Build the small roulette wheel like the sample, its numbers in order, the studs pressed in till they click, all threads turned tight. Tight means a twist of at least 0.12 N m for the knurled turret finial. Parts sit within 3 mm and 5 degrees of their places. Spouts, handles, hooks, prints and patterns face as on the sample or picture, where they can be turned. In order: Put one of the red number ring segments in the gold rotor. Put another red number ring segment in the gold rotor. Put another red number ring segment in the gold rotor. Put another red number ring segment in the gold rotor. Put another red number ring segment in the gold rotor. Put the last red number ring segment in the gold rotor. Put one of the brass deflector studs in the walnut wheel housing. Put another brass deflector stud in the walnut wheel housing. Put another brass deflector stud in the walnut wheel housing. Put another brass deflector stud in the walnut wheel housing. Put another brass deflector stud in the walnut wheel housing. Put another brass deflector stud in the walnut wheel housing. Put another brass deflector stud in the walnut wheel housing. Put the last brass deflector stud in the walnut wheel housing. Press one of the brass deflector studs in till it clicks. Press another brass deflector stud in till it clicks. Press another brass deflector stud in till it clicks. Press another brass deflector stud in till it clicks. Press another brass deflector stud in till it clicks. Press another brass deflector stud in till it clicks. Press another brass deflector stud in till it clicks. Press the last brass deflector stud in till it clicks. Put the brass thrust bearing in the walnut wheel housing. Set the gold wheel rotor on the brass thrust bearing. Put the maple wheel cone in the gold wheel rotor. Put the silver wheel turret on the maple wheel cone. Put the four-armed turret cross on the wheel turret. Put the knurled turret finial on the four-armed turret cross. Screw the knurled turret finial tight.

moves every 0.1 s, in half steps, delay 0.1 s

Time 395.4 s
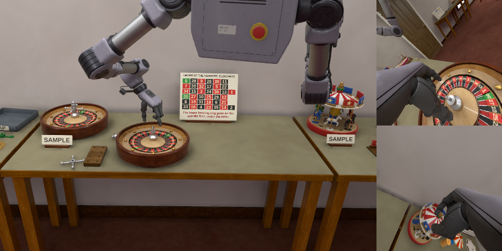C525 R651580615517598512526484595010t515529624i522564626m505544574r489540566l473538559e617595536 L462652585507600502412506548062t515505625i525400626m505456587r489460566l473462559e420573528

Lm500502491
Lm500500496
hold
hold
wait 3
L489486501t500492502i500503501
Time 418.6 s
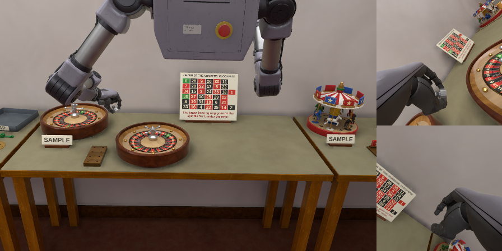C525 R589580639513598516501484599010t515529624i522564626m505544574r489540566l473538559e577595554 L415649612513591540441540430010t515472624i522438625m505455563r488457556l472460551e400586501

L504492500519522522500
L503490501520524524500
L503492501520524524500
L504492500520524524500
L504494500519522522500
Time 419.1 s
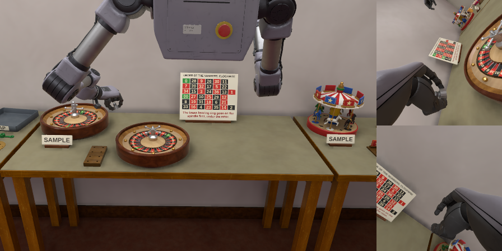C525 R589580639513598516501484599010t515529624i522564626m505544574r489540566l473538559e577595554 L415646613504583555420536452010t515472624i522438625m505455563r488457556l472460551e398584501

L503494501519522522500
L502494499519522522500
L503494501519522522500
L503498501518522520500
L501500502515518519500
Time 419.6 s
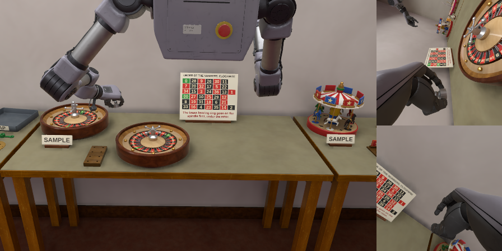C525 R589580639513598516501484599010t515529624i522564626m505544574r489540566l473538559e577595554 L416645613501573568406524475010t515472624i522438625m505455563r488457556l472460551e397583501

L500500500512514514500
L500500500507510510500
L500500500506506506500
L500502500
L499502498501502502500
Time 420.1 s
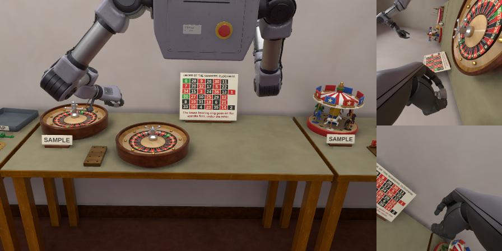C525 R589580639513598516501484599010t515529624i522564626m505544574r489540566l473538559e577595554 L416644613501567574402516487010t515472624i522438625m505455563r488457556l472460551e397583502

hold
hold
hold
B498497500
B493489500
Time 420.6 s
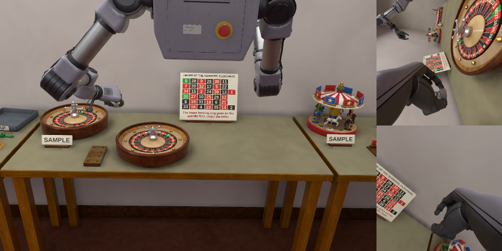C525 R589580639513598516501484599010t515529624i522564626m505544574r489540566l473538559e577595554 L416644613501567574402515487010t515472624i522438625m505455563r488457556l472460551e397583502

B485477500
B477465500
B471457500
B467451500
B466448500
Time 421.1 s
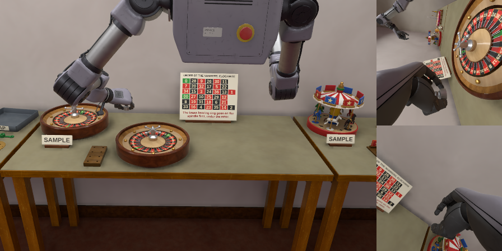C525 R608580627513598515501484599010t515529624i522564626m505544574r489540566l473538559e596595542 L435645601501567574402516487010t515472624i522438625m505455563r488457556l472460551e416583490

B466447500
B468452499
B473460499
B478468500
B486479500
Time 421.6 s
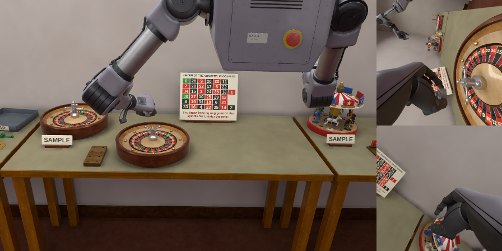C525 R633580611513598515501484599010t515529624i522564626m505544574r489540566l473538559e620595527 L460645586501567574402516487010t515472624i522438625m505455563r488457556l472460551e440583475

B494491500
hold
hold
hold
Li499516494
